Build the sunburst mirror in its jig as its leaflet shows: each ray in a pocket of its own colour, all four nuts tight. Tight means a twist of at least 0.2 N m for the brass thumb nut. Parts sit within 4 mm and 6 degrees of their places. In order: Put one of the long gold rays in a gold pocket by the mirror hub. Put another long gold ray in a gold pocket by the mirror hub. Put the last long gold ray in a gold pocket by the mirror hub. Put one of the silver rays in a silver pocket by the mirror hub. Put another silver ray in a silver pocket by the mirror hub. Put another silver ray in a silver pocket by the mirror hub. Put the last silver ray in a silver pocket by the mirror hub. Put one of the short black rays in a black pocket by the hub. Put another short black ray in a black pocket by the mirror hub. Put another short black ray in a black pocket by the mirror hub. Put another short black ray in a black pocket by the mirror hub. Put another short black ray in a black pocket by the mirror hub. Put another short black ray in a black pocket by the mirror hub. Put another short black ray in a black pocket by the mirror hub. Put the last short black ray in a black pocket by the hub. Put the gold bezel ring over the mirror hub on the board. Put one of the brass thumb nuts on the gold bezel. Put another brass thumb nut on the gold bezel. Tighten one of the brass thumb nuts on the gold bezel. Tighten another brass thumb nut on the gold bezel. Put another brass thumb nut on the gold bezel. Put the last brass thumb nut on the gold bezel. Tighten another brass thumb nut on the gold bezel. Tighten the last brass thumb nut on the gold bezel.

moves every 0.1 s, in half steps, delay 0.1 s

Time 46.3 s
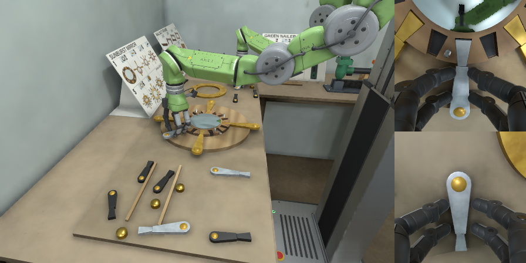C532 R560616566500600500408500540025t518480646i518521646m482520647r482480646e608563506 L483613438500600500559500419013t519516646i518487646m482482646r482519646e555544410

Rt500504500i500496500 L501502498t500502500i500498500m500498500r500502500
Rt500503499i500495498m500495498r500505498 L501498498t500503500i500497500m500497500r500503500
Rt500509496i500485494m500486494r500513494 L501486498t500503500i500497500m500495500r500504500
R500496497t500516493i500476489m500478489r500521490 L504470495502502501500
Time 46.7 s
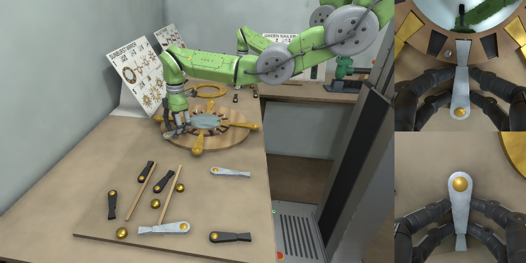C532 R560616565500600500408500540021t518482647i518520647m482516647r482485646e608563506 L484613438500600499560500420019t519519646i518484646m482481646r482521646e555544410

R501484498t500517492i500475489m500478489r500521490 L511456486502508501500t500502500i500495500m500498500r500501500
R500468497i500476490 L524454471501512498500t500502500
R496454489502490501500m500480491 L542468449501520498500t500502501i500496501
R486448479502472501500t500516493 L558488429498530499500
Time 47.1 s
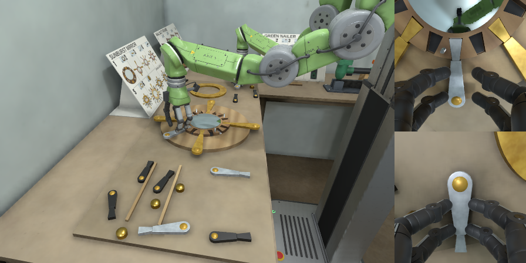C532 R559613566500600500408500540018t518483646i518518645m482514645r482486645e608562506 L486605436500600500556501417026t519522646i518479646m482477646r482524646e558546408

R473456463500450500500 L572500412498538499500
R461468450498432499500 L579500399498542499500i500499500
R451482437498414499500 L585500396500546497500e582540453
R446492430500402500500 L586502394500546497500e582536459
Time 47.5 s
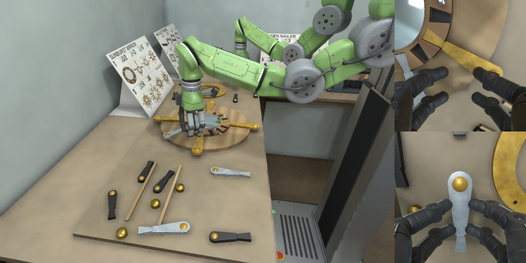C532 R554604559500600500400500508018t518483646i518518645m482514645r482486645e606561505 L499604419499600500533501406030t519523647i518477647m482477646r482524646e573554398

R444498426500396500500 L586510394498546499500e583530464
R443500425499394502500 L583516398498546499500t500501500e582526472
R443500425499394502500 L575526411498540499500
R443498428499396502500 L561536428498532499500
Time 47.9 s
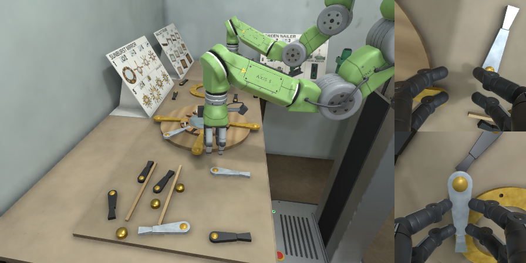C532 R542604544500600500421500439018t518483646i518518645m482514645r482486645e603559501 L516605397499600501501501400030t519523647i518477647m482477646r482524646e592561390

R441498426499396502500 L543532450498522499500
R441498426499394502500 L527522467498514499500
R442498429499394502500 L513510484
R443498428499396502500
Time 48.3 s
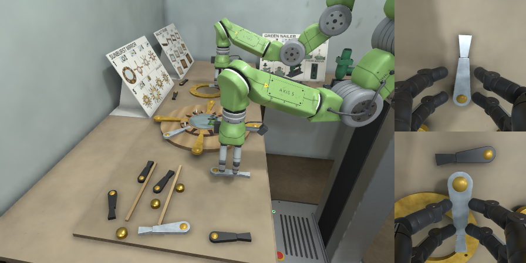C532 R529604529500600500486500401018t518483646i518518645m482514645r482486645e598557498 L526611386499600501483501401031t519524647i518477647m482477646r482524646e601564389

R443498428499396502500
R444498426499396502500
R444498426499394502500
R444498426500394503500
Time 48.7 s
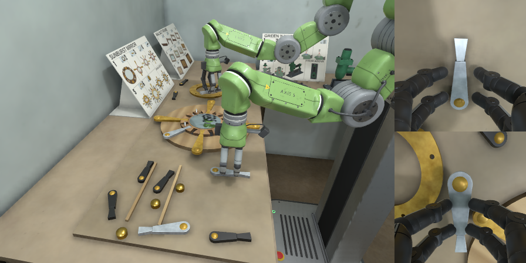C532 R517604513501600500558499418018t518483646i518518645m482514645r482486645e590554495 L526612385500600500482500402031t519524647i518477647m482477646r482524646e602564389

R443498428500396503500 L503500500
R443498428499396502500
R443496428499394502500
R444496429499398502500
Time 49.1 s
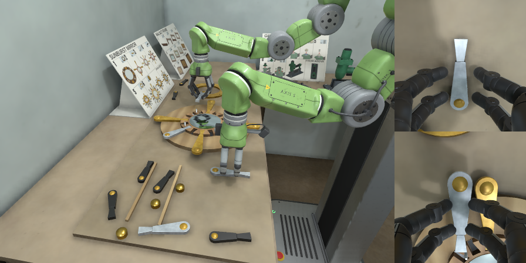C532 R504604498501600500598499481018t518483646i518518645m482514645r482486645e580549491 L526612385500600500482500402031t519524647i518477647m482477646r482524646e602564389

R452498438499410502500
R461500450499426502500
R475512467499450502500
R487522481499470502500t500517493i500476489m500481492r500519492
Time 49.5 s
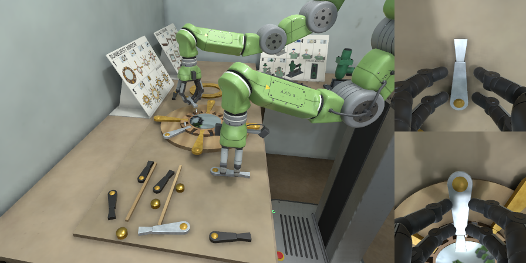C532 R493604485501600500589499546018t518483646i518518645m482514645r482486645e570542486 L526612385500600500482500402031t519524647i518477647m482477646r482524646e602564389

R495526493499486502500
R500518500
R503510503
hold
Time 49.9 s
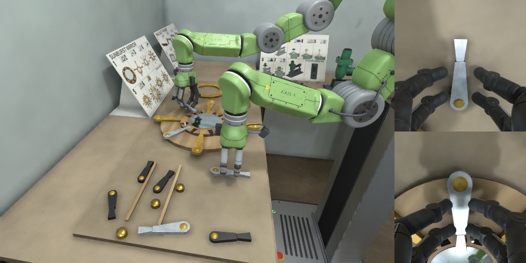C532 R491609482501600500581499558018t518483646i518518645m482514645r482487645e568541484 L526612385500600500482500402031t519524647i518477647m482477646r482524646e602564389

R503498500
hold
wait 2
R503498503 L502498501
hold
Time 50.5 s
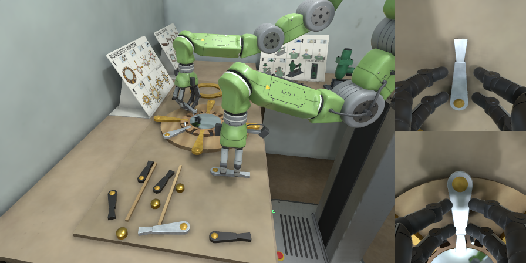C532 R491609482501600500582500558018t518483646i518518645m482514645r482487645e568542485 L526612385500600500483500402031t519524647i518477647m482477646r482524646e602564389

R503498503 L503498503
hold
hold
R502500501
L500502500
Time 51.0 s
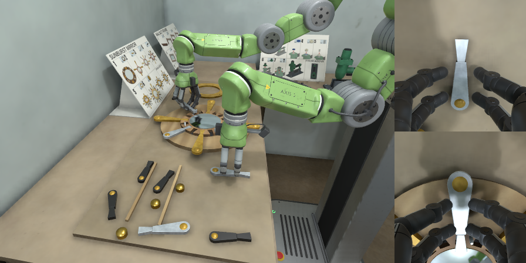C532 R491609482501600500582500558018t518483646i518518645m482514645r482487645e568542485 L526612385500600500482500402031t519524647i518477647m482477646r482524646e602564389

R500500500499498502500 L500508500
R501502498 L500516500
R503508500 L503520500498500499500
R503510500 L503516500
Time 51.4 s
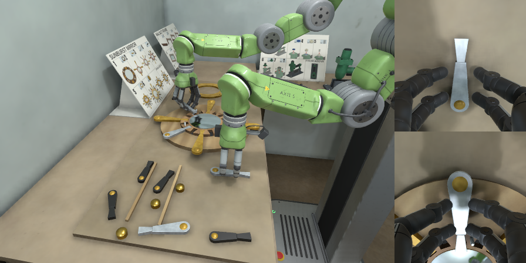C532 R491609482500600499581500559018t518483646i518518645m482514645r482487645e568542485 L526613385500600500483500402031t519524647i518477647m482477646r482524646e602564389

R502512501 L502510501
R503510500
R502508501502500501500
R502504501 L502500501
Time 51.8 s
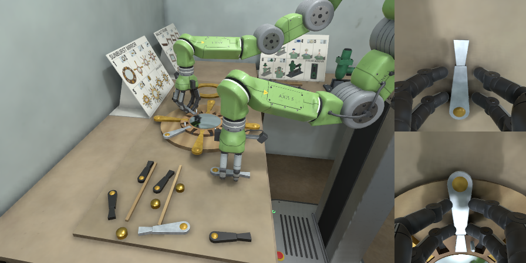C532 R491612482500600499581500559018t518483646i518518645m482514645r482487645e568542485 L526616385501600500482500402031t519524647i518477646m482477646r482524646e602565389

hold
hold
Rt500509496i500487495m500490496r500510496 Lt500494499i500504500m500504500r500496500
R503500500498498499500t500501500i500499500m500499500r500501500 Lt500495500
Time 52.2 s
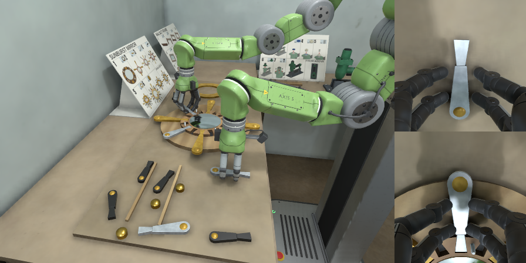C532 R491613482500600500581500559018t518483646i518518645m482514645r482487645e568543485 L526616385500600500482500402031t519524647i518477646m482477646r482524646e602565389

Rt500499500i500501500m500501500r500499500 L500500500500498500500t500495500i500505500r500496500
R503500500500498500500t500498500i500501500m500501500r500499500 Lt500496500i500504500m500504500r500496500
Rt500498500i500501500m500502500r500498500 L503500500t500496500i500504500r500496500
R503496500500502500500t500497500i500502500m500502500r500498500 Lt500498499i500503499m500503499r500497499
